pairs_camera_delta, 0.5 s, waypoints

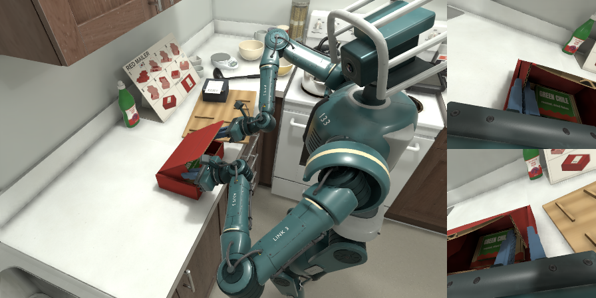R -34 -57 1041, -87 18 46, 31 -54 78, 22. L -125 84 906, -84 8 53, 33 -71 63, 2. Base. Camera 788, -3 -73 -69

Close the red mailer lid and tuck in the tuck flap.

R: position x=+25 y=-33 z=+0 rotation rx=+1.8 ry=-17.5 rz=-5.5 grip=+14 | L: position x=+0 y=+3 z=+2 rotation rx=-0.6 ry=+1.2 rz=-1.2 grip=-2 | base forward=+0 left=+0 turn_left=+0.0
